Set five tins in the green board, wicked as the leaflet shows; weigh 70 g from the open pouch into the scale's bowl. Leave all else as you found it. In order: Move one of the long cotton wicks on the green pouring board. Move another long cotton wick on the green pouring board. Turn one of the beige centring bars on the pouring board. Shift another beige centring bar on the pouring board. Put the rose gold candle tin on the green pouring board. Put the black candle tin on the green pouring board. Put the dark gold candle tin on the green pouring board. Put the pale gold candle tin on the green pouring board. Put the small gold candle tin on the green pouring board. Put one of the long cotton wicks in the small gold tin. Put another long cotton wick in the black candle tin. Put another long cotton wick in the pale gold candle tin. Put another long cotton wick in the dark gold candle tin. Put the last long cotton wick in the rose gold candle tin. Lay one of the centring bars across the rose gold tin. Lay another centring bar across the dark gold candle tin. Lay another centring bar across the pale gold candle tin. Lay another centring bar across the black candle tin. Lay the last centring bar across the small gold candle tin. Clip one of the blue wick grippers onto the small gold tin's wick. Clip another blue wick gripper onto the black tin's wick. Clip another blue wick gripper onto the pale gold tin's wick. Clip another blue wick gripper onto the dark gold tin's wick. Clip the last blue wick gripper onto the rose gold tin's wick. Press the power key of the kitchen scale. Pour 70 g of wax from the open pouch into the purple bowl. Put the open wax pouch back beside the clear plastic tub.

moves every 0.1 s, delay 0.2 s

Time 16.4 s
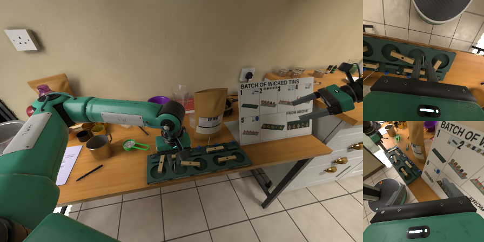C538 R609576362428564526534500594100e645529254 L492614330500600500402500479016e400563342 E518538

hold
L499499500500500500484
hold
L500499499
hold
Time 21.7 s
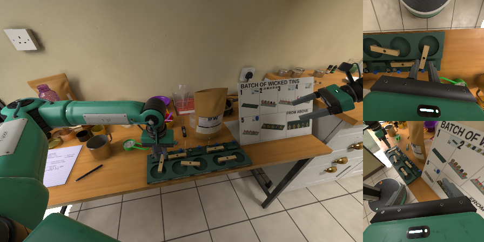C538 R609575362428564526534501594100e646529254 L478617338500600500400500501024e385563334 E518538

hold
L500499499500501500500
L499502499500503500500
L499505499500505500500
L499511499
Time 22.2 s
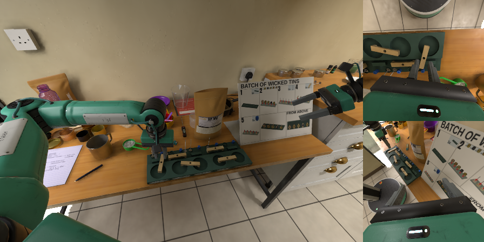C538 R609575362428564526534500594100e646529254 L478616338500600500400500502024e385563334 E518538

L500516499
L500518499
L500517499
L500512499
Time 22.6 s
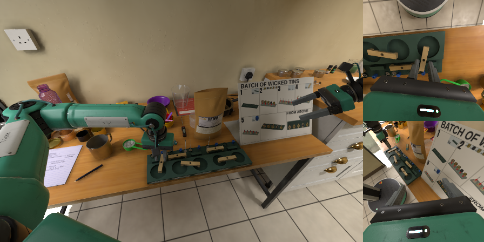C538 R609575362428564526534500594100e646529254 L478622338500600500400500506024e385566334 E518538

L499506499
L499502500
hold
hold
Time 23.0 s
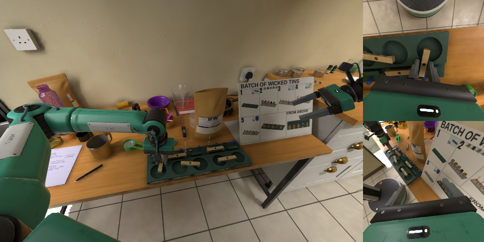C538 R609575362428564526534500594100e646529254 L478626338500600500400500506024e385568334 E518538

hold
L499499499500500500476
hold
hold
hold
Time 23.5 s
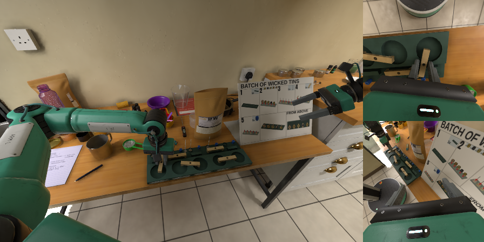C538 R609575362428564526534500594100e646529254 L478626338500600500400500506016e385568334 E518538

L500496500
L499489500
L499477500
L498463500
L497460500
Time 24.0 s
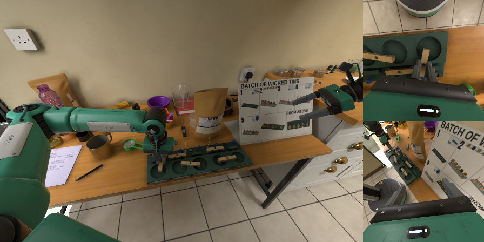C538 R609575362428564526534500594100e646528254 L478624338500600500400500506015e385566333 E518538

L497466501500499500500
L497478501500494500500
L498488501500487500500e501492500
L499494501500482500500
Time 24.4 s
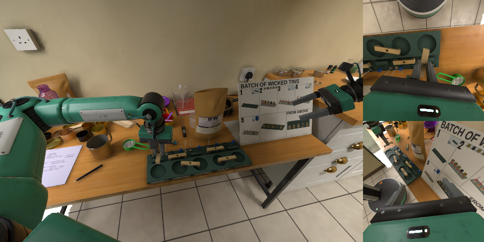C538 R609575362428564526534500594100e646529255 L477609339500600500400500505015e384561333 E518538

L499496500500481500500
L499496499500481500500
L500496499500481500500
L500496500500481500500
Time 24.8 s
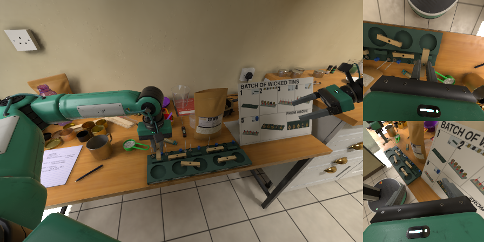C538 R609576362428564526534500594100e646529254 L477607340500600500402500479015e384559333 E518538

L500496500500481500500
L499497500500481500500
L498497500500481500500
L497498501500481500500e499497499
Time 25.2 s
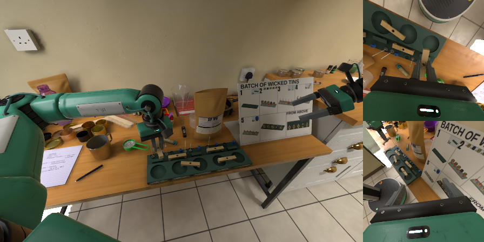C538 R609576362428564526534500594100e646529254 L477606340500600500410500456015e384559333 E518538

L498498501500481500500
L498498501500482500500
L498499501500482500500
L498500501501481500500
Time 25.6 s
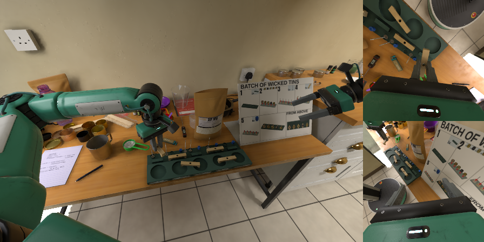C538 R609576362428564526534500594100e646529254 L476605340500600500429500430015e384558333 E518538

L498500501501481500500
L497501501500481500500
L497501502500481500500
L498501501500481500500
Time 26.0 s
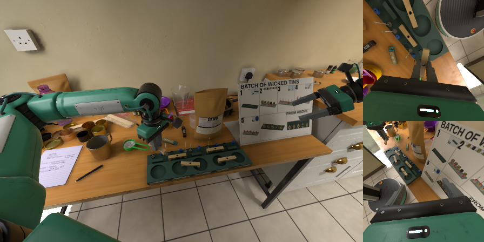C538 R609576362428564526534500594100e646529254 L475605341500600500451500413015e383558332 E518538

L498501501500481500500e498497499
L498502500500481500500
L499501500500481500500
L499501500500481500500
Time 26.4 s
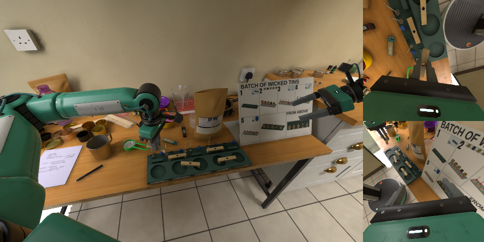C538 R609575362428564526534500594100e646529254 L474605342500600500477500403015e382557332 E518538

L499501500501481500500
L498502500501482500500
L498502500500483500500
L498510500500486499500
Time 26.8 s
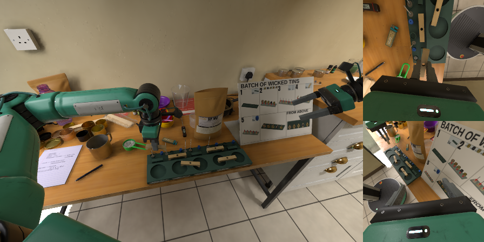C538 R609575362428564526534500594100e646528254 L474606342500600500505500400015e382558331 E518538

L497522501
L496531501
L498535501
L500528501e502509501
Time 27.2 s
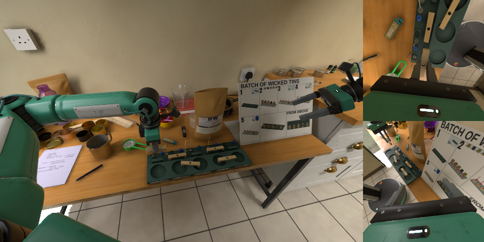C538 R609575362428564526534500594100e645528255 L473613343500600500521500402015e380561330 E518538

L500514500
hold
hold
hold
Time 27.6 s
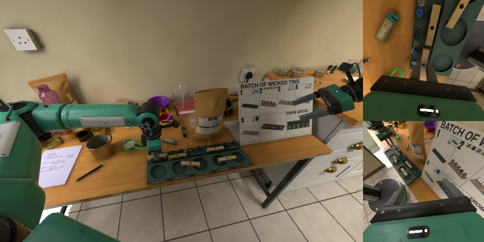C538 R609576362428564526534500594100e646529254 L473623344500600500520500402015e380564330 E518538

L500501498
L500503497
L500506497
L500507499
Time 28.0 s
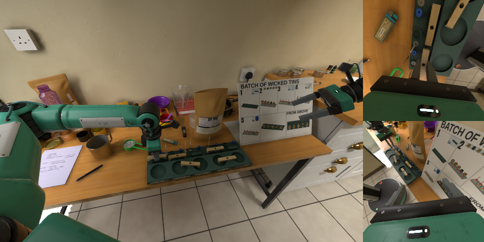C538 R609575362428564526534500594100e646529254 L473623343500600500520500402015e380564330 E518538

L501506499
L501504499
hold
L499500499
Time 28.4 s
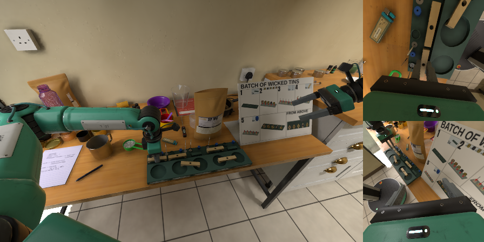C538 R609575362428564526534500594100e646529254 L473626343500600500520500402015e381566331 E518538

hold
hold
L499500499500500501514
L499500499500500501509
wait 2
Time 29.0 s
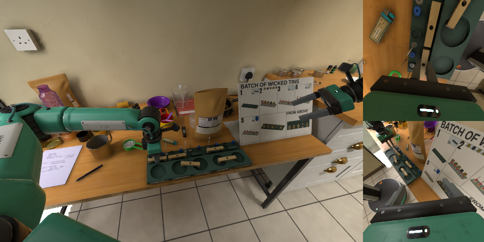C538 R609575362428564526534500594100e646529255 L473626343500600500520500402028e381566331 E518538

L500496499
L501490499
L502479498
L502467498
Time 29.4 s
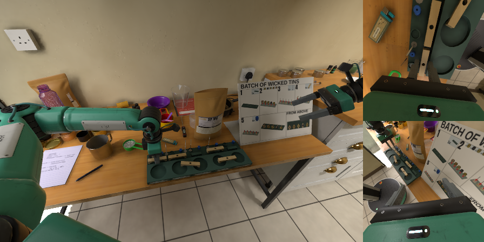C538 R609575362428564526534500594100e646529254 L473626343500600500520500402024e381565331 E518538

L508461497500501500500
L518461496500502500500
L530472495500505500500e530484519
L540487495500509500500e540490524
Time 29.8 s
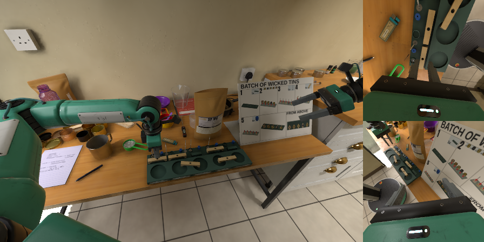C538 R609575362428564526534500594100e646529255 L475614342500600500520500402024e382561332 E518538

L545497493499512500500e546498524
L548499492500513500500e549500524
L545505491500511500500e548503519
L543510491500509499500
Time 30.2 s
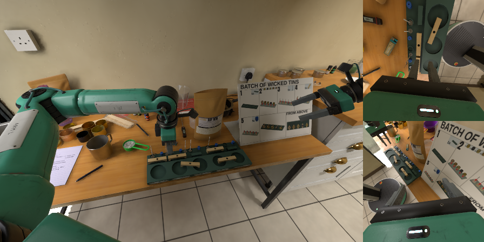C538 R609575362428564526534500594100e646528255 L493607340500600500506500400024e403556343 E518538

L531521493500506500500
L516523498
L503521500
L499510500500500499500
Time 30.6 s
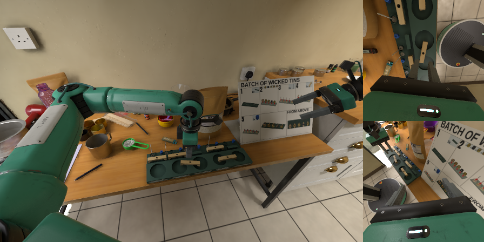C538 R609574362428564526534500594100e645528254 L508610337499600500494500400024e415557348 E518538

hold
hold
L499501499
L499504500
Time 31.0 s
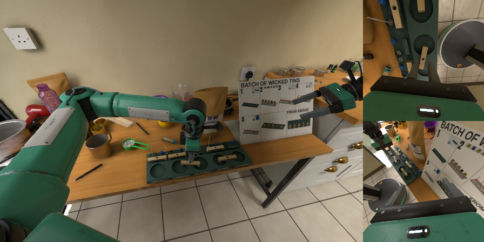C538 R609574362428564526534500594100e645528254 L509616337500600500494500400024e417560348 E518538

L498510500
L498514500
L498517500
L499516499
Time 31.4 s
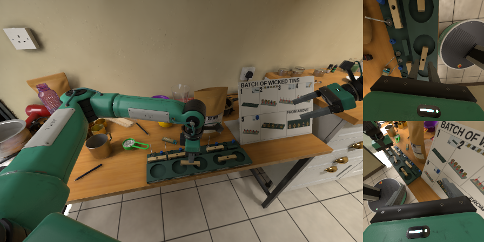C538 R609574362428564526534500594100e645528254 L509619337500600500494500400024e416563348 E518538

L499512499
L500506499
hold
hold
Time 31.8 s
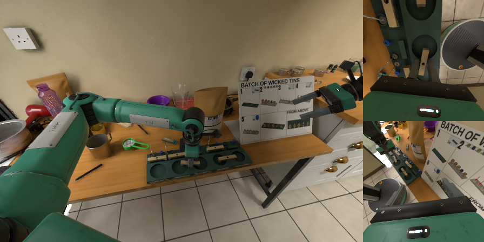C538 R609574362428564526534500594100e645528254 L509625337500600500494500400024e416566348 E518538

hold
L499499499500500500476
hold
hold
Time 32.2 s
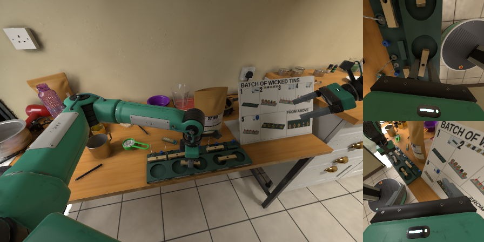C538 R609574362428564526534500594100e645528254 L509625337500600500494500400022e417566348 E518538

hold
L499495500
L500488500
L500477500
L500465501
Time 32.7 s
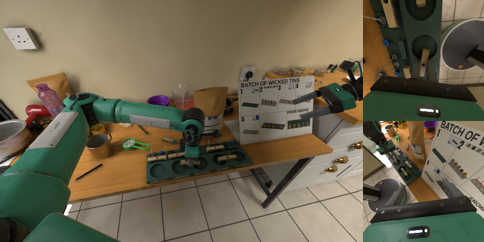C538 R609574362428564526534500594100e645528254 L509623337500600500494500400015e417565348 E518538

L501458504
L502459508500498500500
L505468513500494500500
L508481519500488500500
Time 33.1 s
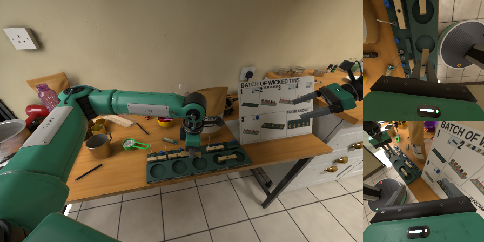C538 R609574362428564526534500594100e645528254 L509608339500600500495500400015e417557348 E518538

L509495522500484500500e511496502
L509505523500484500500e509499502
L508517519501488500500
L506531513501494500500
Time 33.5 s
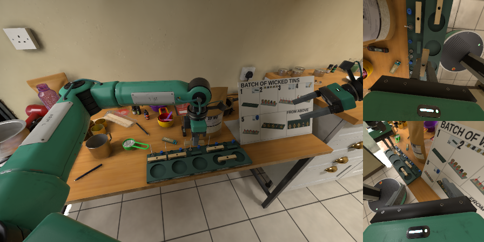C538 R609574362428564526534500594100e645528254 L513604347500600499512499401015e420555348 E518538

L503538506
L500534501
L499523498
L499510498
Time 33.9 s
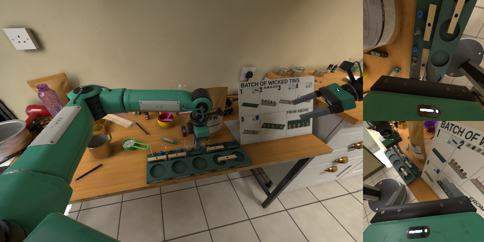C538 R609574362428564526534500594100e645528254 L515618352499600500520500402015e422561349 E518538

hold
hold
hold
L500501499
L501504499
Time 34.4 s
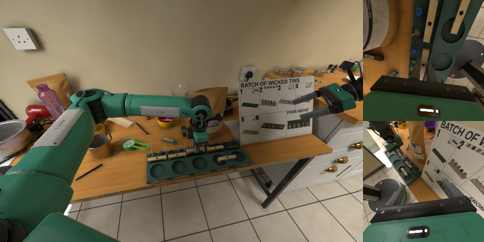C538 R609574362428564526534500594100e645528254 L515621352500600500520500402015e422563349 E518538

L500508500
L499511500
L499509500
L499505500
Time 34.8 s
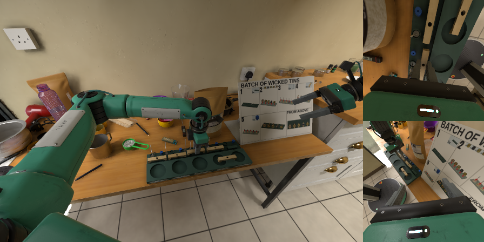C538 R609574362428564526534500594100e645528254 L516623352500600500520500402015e423564349 E518538

hold
hold
hold
L499503499500500499514
L499503499500500499509
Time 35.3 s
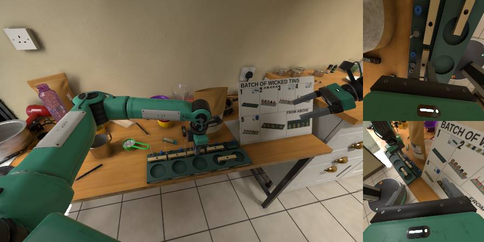C538 R609574362428564526534500594100e645528255 L516625352500600500520500402015e423565349 E518538

hold
hold
L499494499
L499488499
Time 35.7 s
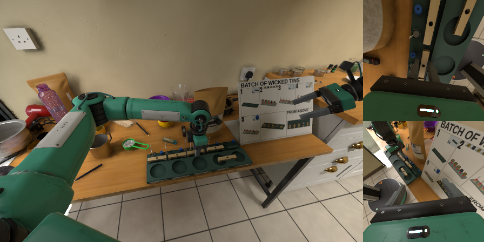C538 R609574362428564526534501594100e645528254 L516626352500600500520500402024e422566349 E518538

L501478498
L503466498
L510459496
L521462494
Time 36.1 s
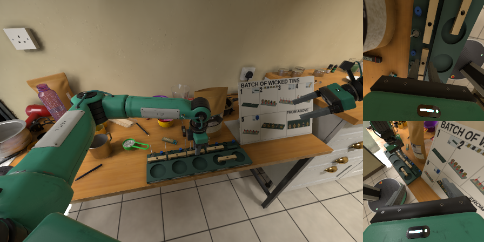C538 R609574362428564526534500594100e645528254 L516621352500600500520500402024e423564349 E518538

L534472490
L543485486e546489503
L546498484
L544508485500501500500
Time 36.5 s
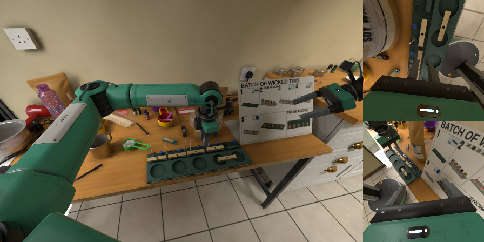C538 R609574362428564526534500594100e645528254 L527606349500600500520500402024e437555351 E518538

L533518488
L516527494
L503524499
L498512500
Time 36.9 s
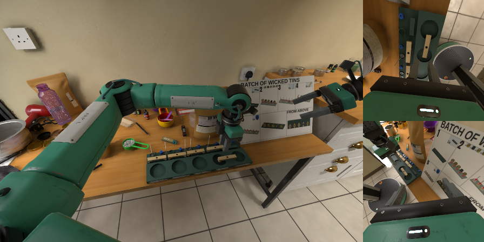C538 R609574362428564526534500594100e645528254 L543610343500600499519500402024e451558350 E518538

L498502500
hold
hold
hold
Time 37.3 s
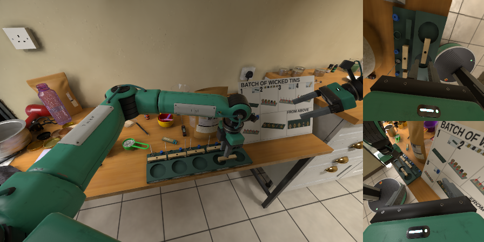C538 R609574362428564526534500594100e645528254 L544615343500600500519500402024e451560350 E518538

hold
L498499499
hold
hold
hold
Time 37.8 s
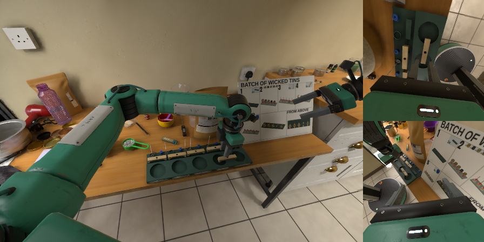C538 R609574362428564526534500594100e645528254 L543615343500600500519500402024e450560350 E518538

L498501499
L497504498
L497510499
L497514500
L498517500
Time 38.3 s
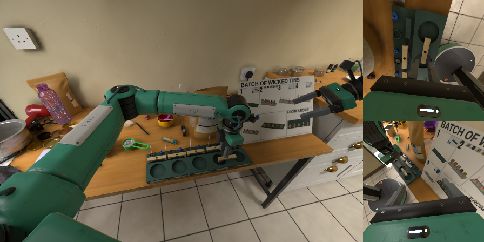C538 R609574362428564526534500594100e645528254 L543617343500600500519500402024e450561351 E518538

L499516500
L499511499
L498506498
hold
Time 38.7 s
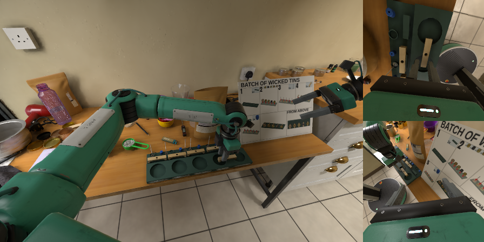C538 R609574362428564526534500594100e645528254 L543624343500600500519500402024e450564350 E518538

hold
hold
L499499500501500500476
hold
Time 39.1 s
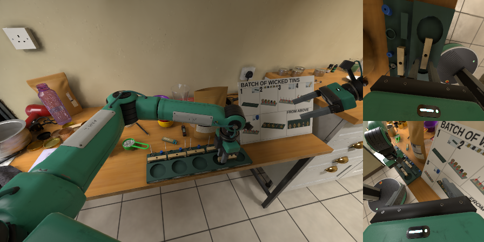C538 R609574362428564526534500594100e645528254 L542625343500600500519500402024e450565350 E518538

L499499499500500500500
hold
L499495499
L500487500
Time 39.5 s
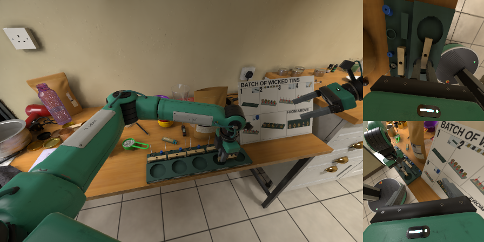C538 R609574362428564526534500594100e645528254 L542625343500600500519500402015e450565350 E518538

L502481505
L507479514
L513483525
L520493534500499500500
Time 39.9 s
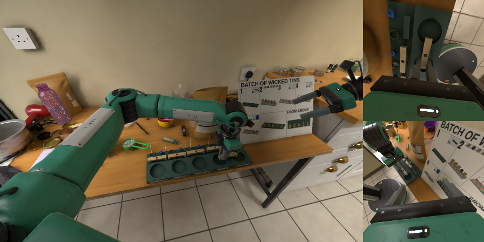C538 R609574362428564526534500594100e645528254 L543620345500600500519500402015e451561350 E518538

L519504533
L514512525
L507512514
L502507505
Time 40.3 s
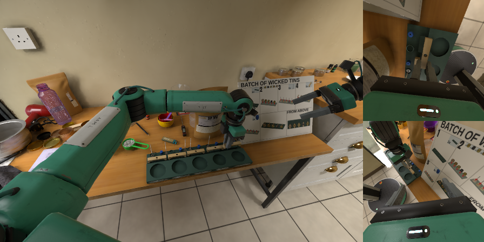C538 R609574362428564526534500594100e645528254 L551618358499600499520499402015e459562349 E518538

hold
hold
L499499499
hold
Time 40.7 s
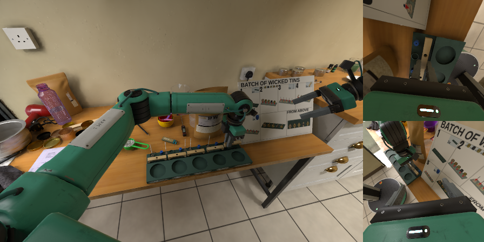C538 R609574362428564526534500594100e645528254 L552621360500600500520500402015e460563349 E518538

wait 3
L500500497
L501502496
L501505497
L500507498
L499507499
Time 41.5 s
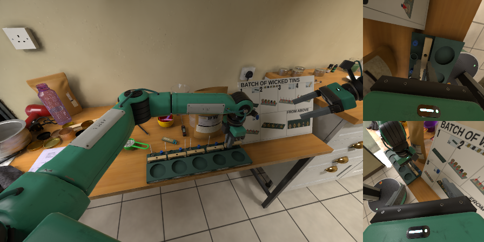C538 R609574362428564526534500594100e645528254 L553622359500600500520500402015e460563349 E518538

L499505499
hold
hold
L500500499500500500515
